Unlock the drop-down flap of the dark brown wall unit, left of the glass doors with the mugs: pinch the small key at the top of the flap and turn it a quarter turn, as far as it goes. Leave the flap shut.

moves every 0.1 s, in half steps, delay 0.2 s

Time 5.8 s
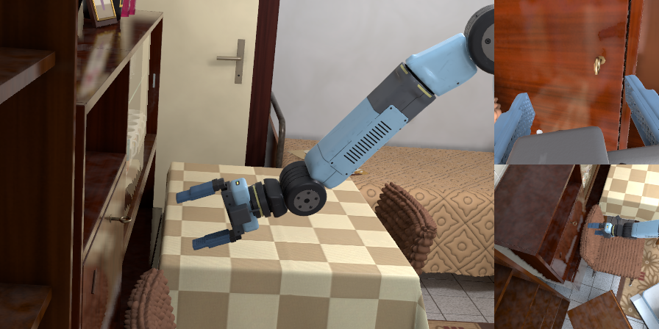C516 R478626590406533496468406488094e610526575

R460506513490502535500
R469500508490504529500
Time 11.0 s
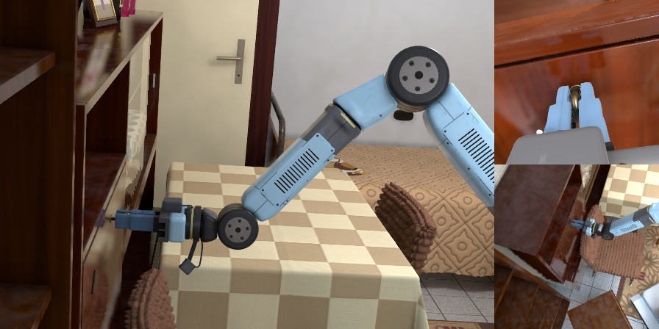C516 R446627591400501496496501600010e584551606

hold
hold
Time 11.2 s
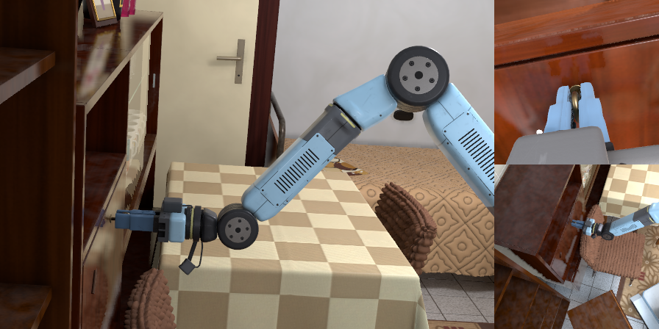C516 R446627591400501496496501600010e584551606

hold
hold
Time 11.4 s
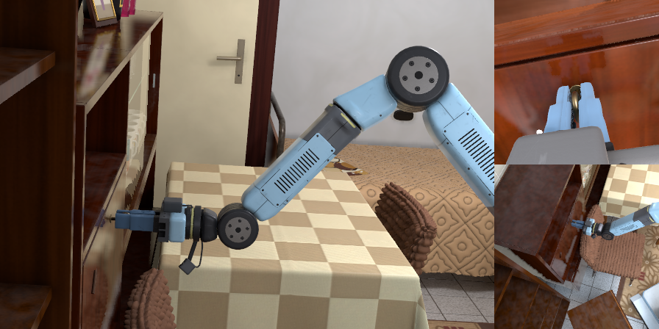C516 R446627591400501496496501600014e584551607

hold
hold
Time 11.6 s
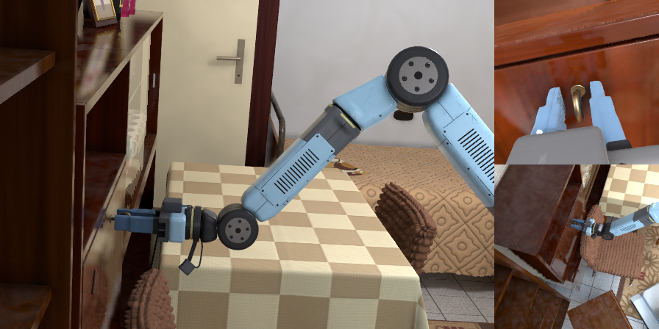C516 R446627591400500496496502600032e584551607

hold
R506502501
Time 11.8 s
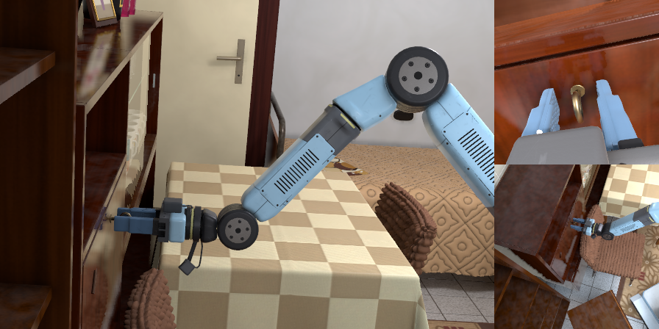C516 R446627591400500496496502600040e584551607

R520502503
R536502503
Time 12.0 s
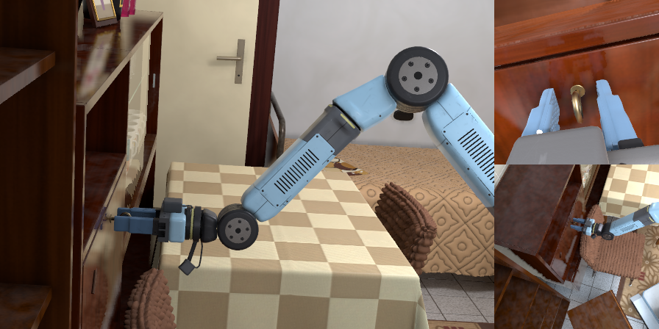C516 R446627591400500496496502600040e584551607

R558502503
R572502505
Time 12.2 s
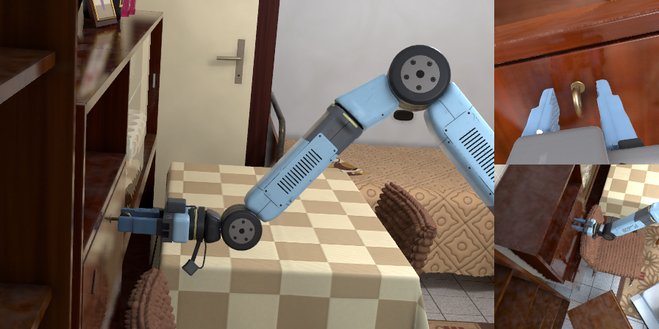C516 R449627591400500496496502600040e585550607

R580502504
R574504503
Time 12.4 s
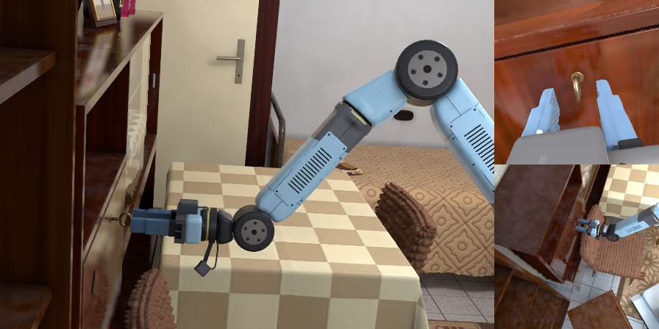C516 R456627591400500496496502600040e588548607

R556502503
R536502503
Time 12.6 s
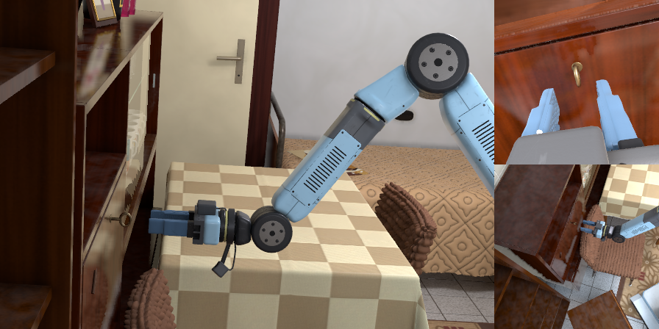C516 R464627592400500496496502600040e593544607

hold
R504502501
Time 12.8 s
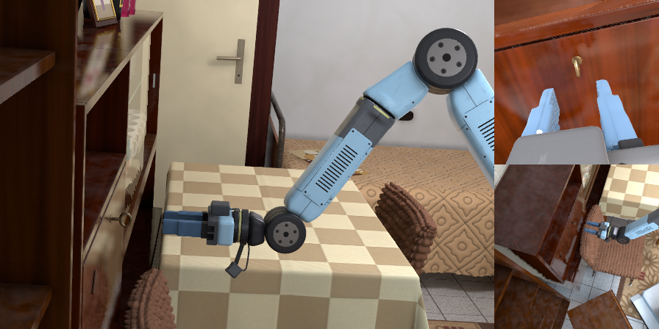C516 R469627592400500496496502600040e596541607

hold
hold
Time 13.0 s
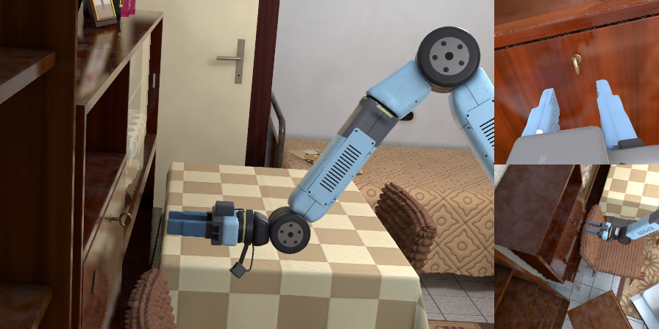C516 R471627592400500496496502600040e597541607

hold
hold
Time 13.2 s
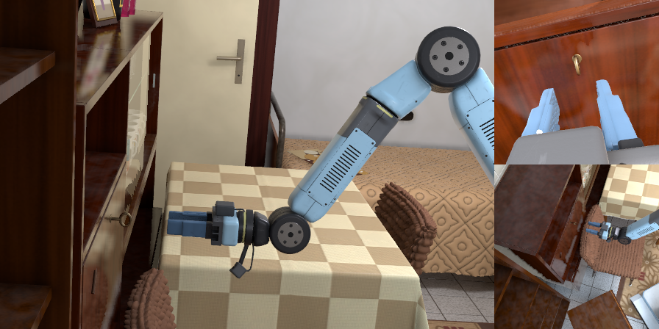C516 R471627592400500496496502600040e597541607

hold
hold
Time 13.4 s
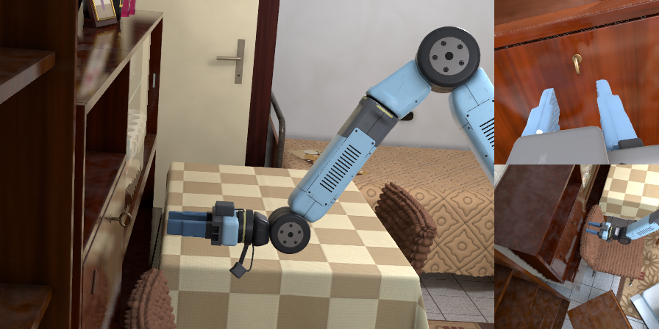C516 R471627592400500496496502600040e597541607

hold
hold
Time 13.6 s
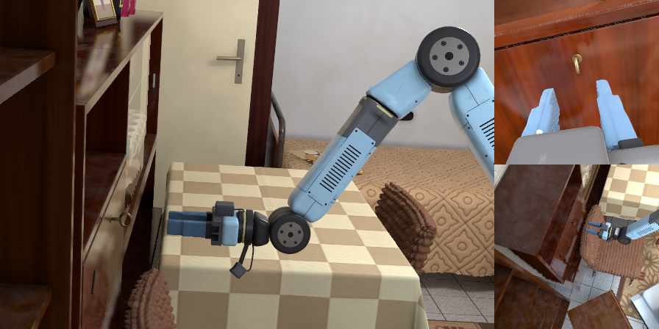C516 R471627592400500496496502600040e597541607

hold
hold
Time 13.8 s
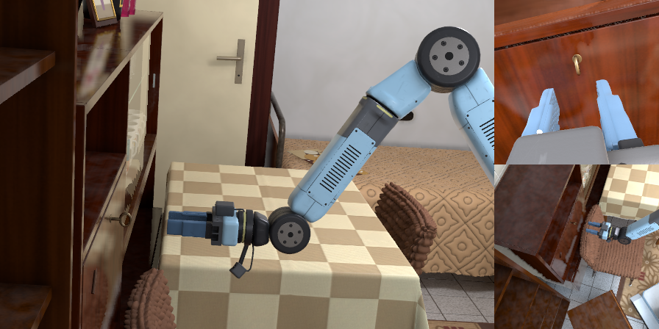C516 R471627592400500496496502600040e597541607

hold
hold
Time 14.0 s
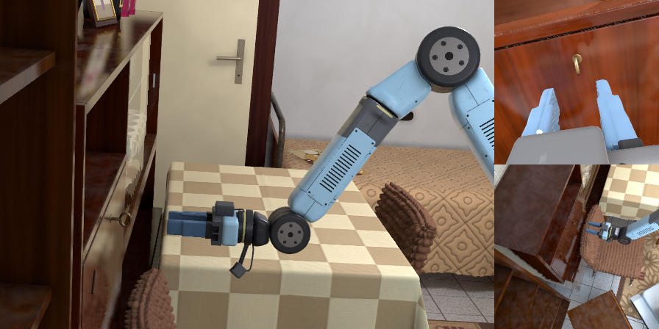C516 R471627592400500496496502600040e597541607

hold
hold
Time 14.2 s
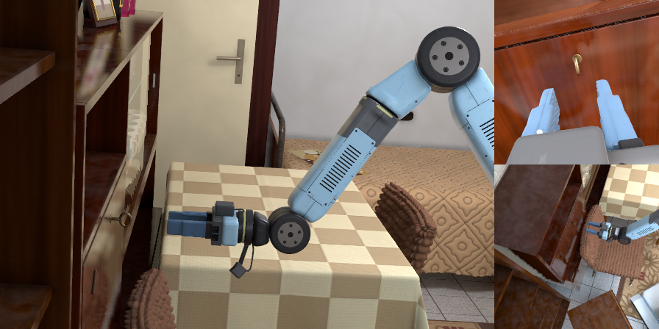C516 R471627592400500496496502600040e597541607

hold
hold
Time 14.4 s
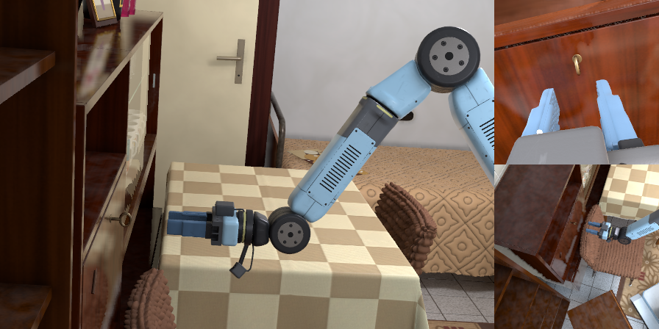C516 R471627592400500496496502600040e597541607

done
